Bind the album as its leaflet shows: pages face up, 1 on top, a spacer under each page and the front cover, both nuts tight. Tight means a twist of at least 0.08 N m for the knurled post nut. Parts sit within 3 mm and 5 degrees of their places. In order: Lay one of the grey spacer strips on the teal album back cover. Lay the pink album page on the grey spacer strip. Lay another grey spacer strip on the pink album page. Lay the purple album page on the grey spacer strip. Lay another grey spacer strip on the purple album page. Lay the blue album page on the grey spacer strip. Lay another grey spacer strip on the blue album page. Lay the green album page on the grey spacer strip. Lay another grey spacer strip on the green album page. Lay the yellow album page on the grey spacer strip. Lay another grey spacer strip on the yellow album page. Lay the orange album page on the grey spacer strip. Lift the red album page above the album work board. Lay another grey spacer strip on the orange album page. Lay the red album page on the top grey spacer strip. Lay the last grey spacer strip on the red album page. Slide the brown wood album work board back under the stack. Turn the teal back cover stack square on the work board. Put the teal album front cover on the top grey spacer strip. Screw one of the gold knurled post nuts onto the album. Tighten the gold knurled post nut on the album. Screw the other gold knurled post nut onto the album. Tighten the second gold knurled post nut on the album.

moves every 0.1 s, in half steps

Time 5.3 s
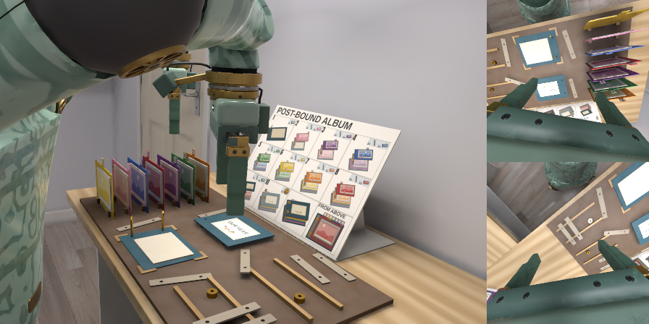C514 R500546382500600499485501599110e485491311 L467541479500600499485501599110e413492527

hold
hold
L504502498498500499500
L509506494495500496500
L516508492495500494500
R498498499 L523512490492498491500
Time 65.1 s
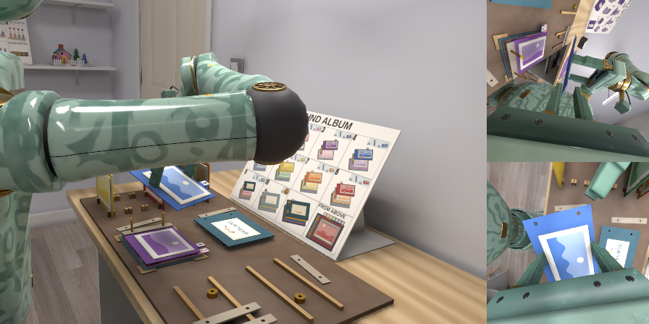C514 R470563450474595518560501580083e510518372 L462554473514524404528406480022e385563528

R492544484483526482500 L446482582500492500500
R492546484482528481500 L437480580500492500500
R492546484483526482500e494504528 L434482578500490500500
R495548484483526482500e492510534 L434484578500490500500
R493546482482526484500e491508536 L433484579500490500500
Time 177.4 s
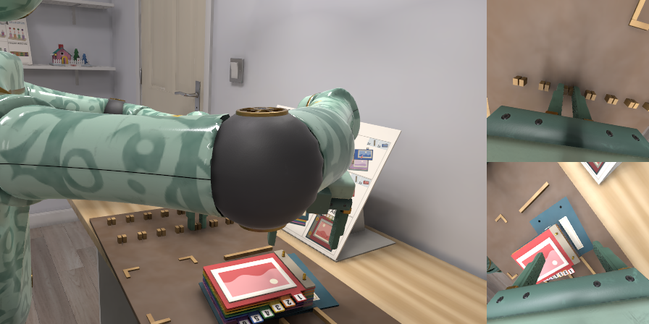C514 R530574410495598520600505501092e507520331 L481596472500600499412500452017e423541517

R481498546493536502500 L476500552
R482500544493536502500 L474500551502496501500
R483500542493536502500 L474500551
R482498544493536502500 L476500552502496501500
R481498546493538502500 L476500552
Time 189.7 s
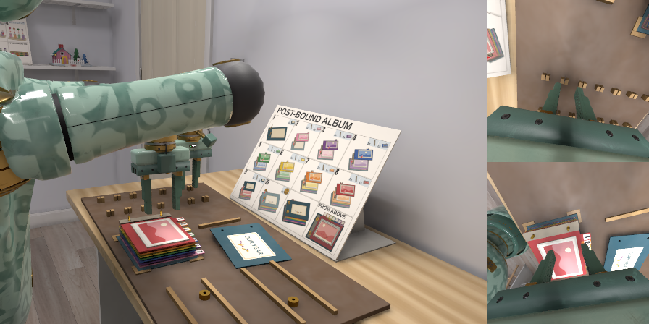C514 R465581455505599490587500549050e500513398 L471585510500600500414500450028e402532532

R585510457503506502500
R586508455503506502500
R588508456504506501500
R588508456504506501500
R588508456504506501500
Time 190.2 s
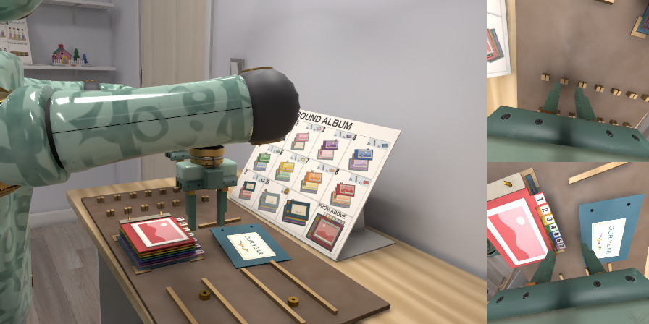C514 R488584444503600494590500544050e509514377 L471585510500600500414500450028e402532532

R585506457504506501500
R587506458504506501500
R583508460504506501500
R576508462504506501500
R558504469
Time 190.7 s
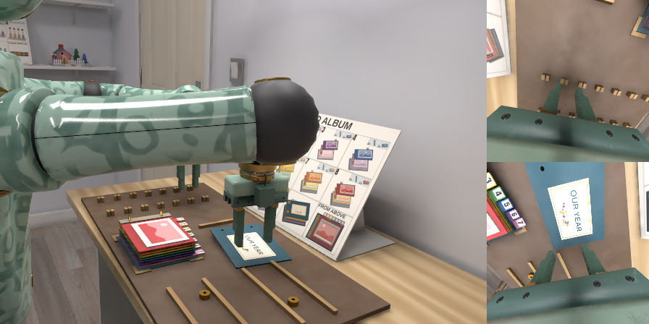C514 R513587432500600499592500539050e511516361 L471585510500600500414500450028e402532532

R541502478502502501500
R520500490
hold
R500498500
hold
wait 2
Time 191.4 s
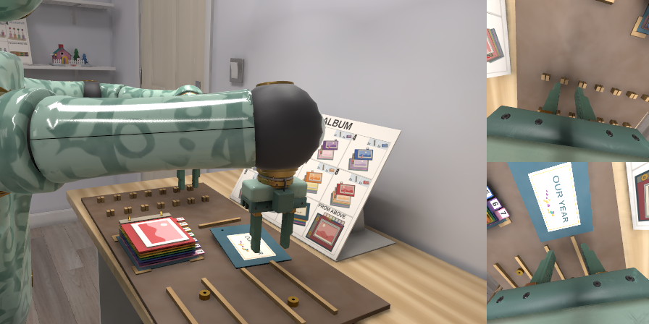C514 R519587429500600500592501538050e512517358 L471585510500600500414500450028e402532532

R498516499
R497534500
R499540502500502500500
R500536500
R498528499
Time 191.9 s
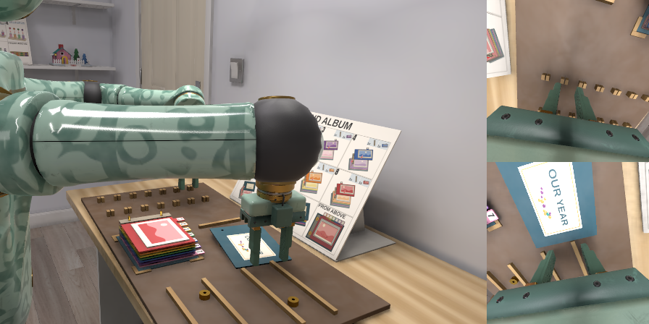C514 R519595429499600500593501537050e512521359 L471585510500600500414500450028e402532532

R497520500
R497510508
R494502515500498500500
R490500523500496500500
R491500528500492500500
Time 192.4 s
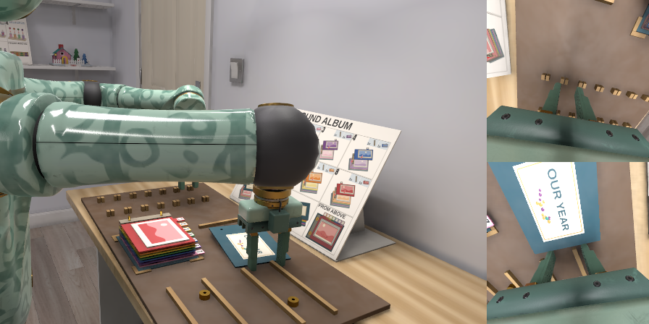C514 R518598431500600500592500538050e512523362 L471585510500600500414500450028e402532532

R490500530500490500500
R490500530500490500500
R492500531500488500500
R492500531500488500500
R490500530500490500500
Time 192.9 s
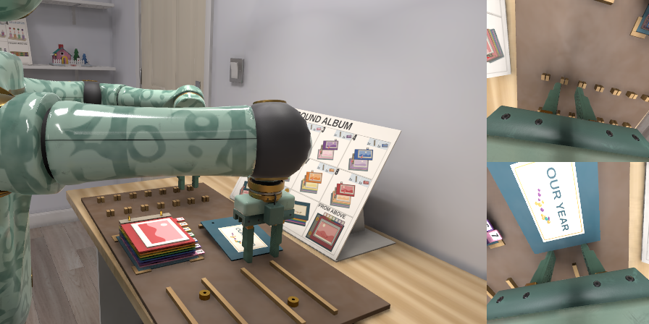C514 R516598440500600499588501548050e511523371 L471585510500600500414500450028e402532532

R490500527502492501500
R488500523
R489500522
R487500520
R487500518
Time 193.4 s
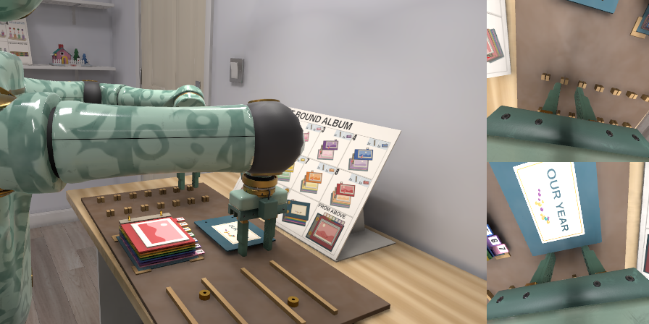C514 R513598446500600499586501550050e510523377 L471585510500600500414500450028e402532532

R492500511
hold
hold
hold
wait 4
R501498496508500503463 L512500484497500498485
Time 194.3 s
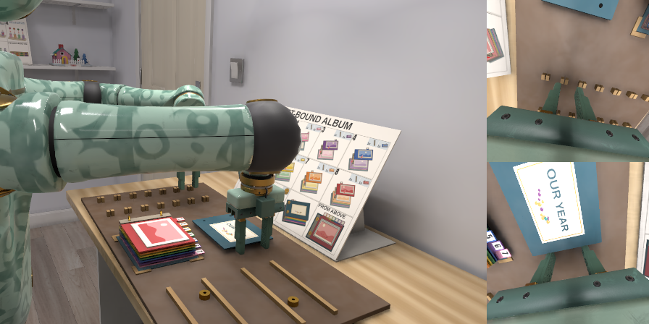C514 R512598448500600500586501551050e510523378 L471585510500600500414500450028e402532532

R502494491514500508500 L525500466492500497500
R502492491519500512500 L540500447489500494500
R501494496522500511500 L548500436488500493500
R501496498517500508500 L549500434486500492500
L548500439487500490500
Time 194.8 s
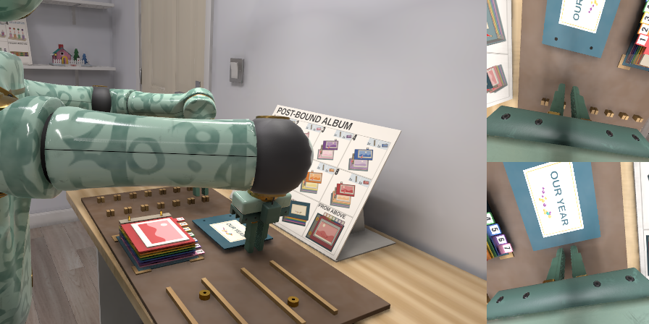C514 R513597447491599515586500551013e511527367 L482586497505599490413499450013e411535527

L536500452490500493500
R497500500 L525500466494500495500
L513498482
L503498492498500499500
hold
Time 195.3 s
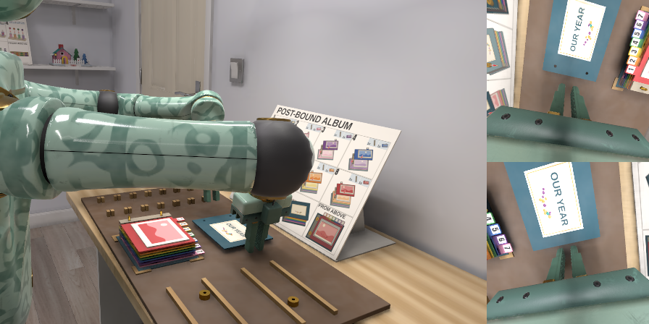C514 R513597447491598515586500551013e512527367 L488586489508599485414499450013e416537523

hold
hold
hold
R497500500 L500524497
R496500502 L500546493e499534492
L502548491
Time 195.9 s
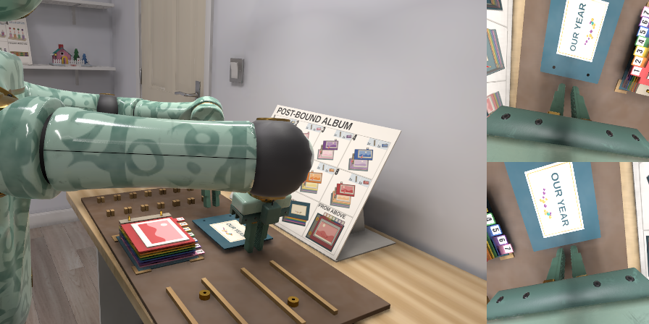C514 R512597447491598515586500551013e511527367 L488591488508599485414499450013e416541522

R499500502 L502536494
R498500503 L502518494
R496500505 L502506491
R495498506 L503500492
R495498506 L503498492
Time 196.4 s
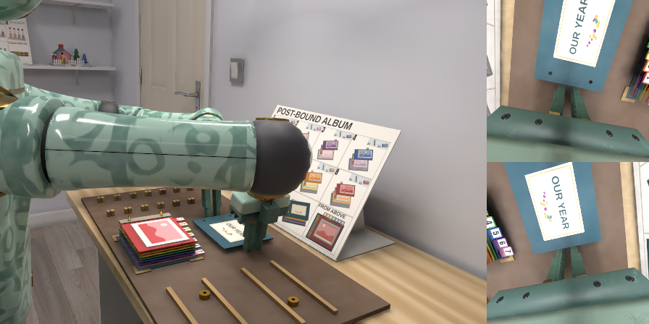C514 R512597448491598515586500551013e511527369 L489596486508599485413499450013e417544521

hold
R496494502500500500500 L501494496
R496476502 L501476496
R496456502 L499454494
R493438500 L496438492
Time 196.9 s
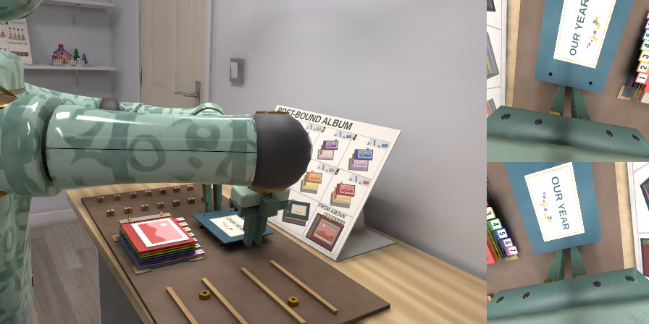C514 R512594448491599515587500550013e511525369 L489593486508599486414499450013e417541521

R485434494 L490434487
R468444479 L473446472
R449462462 L452462457
R436482452 L439480444
R430496447 L433494439497500500500
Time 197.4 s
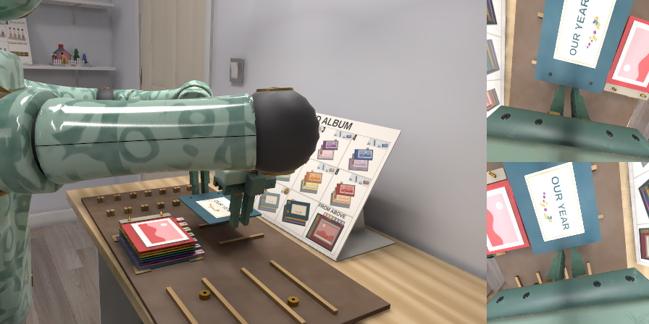C514 R504581442492599515587499550013e512518360 L482580480508599486414500450013e414536524

R428502446 L431502438e482526507
R428504446500498503500 L431504438
R428504449 L433504439
R432506454 L435506444
R442506464 L445508456
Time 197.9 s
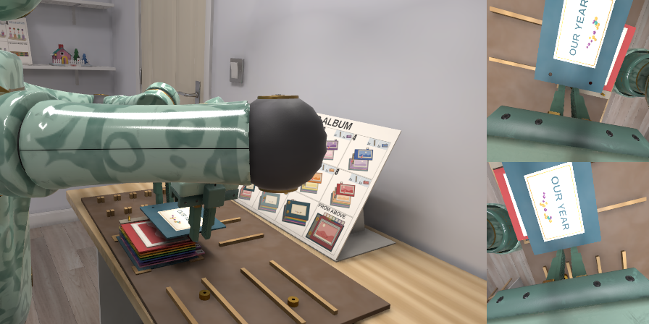C514 R485582426492599515586500551013e511519349 L462581464508599486414500449013e411541526

R454508475 L458508466
R471506488 L476504479
hold
R495498504
L501500496
R495498504 L500500497
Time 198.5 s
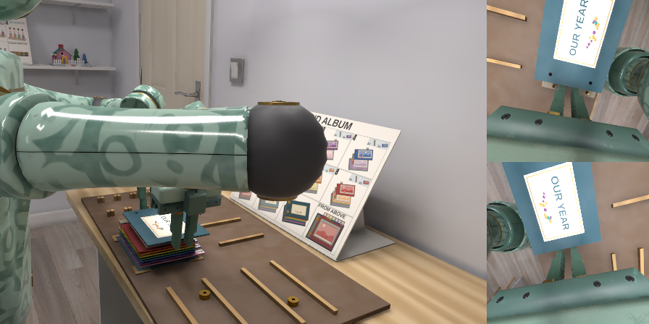C514 R479584422491599514586501551013e511520348 L456582460508599486414499449013e410542526

R486498512501500498500 L492500504497502498500
R474498521500500497500 L480502513496502495500
R471496526500500497500 L477504518496502495500
R474498521500502497500 L479504514495502496500
R485504514 L489508504497502498500
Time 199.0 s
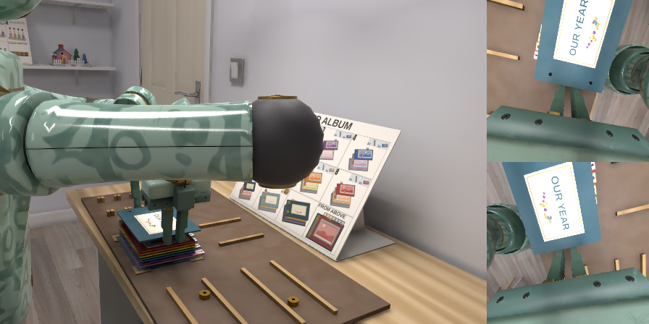C514 R474584426494599513587499550013e512520355 L452583464510598484413500450013e403543529

R492510507 L498512499
R496512505 L501514496
R496512505 L501512496
R496508505 L501506496
hold
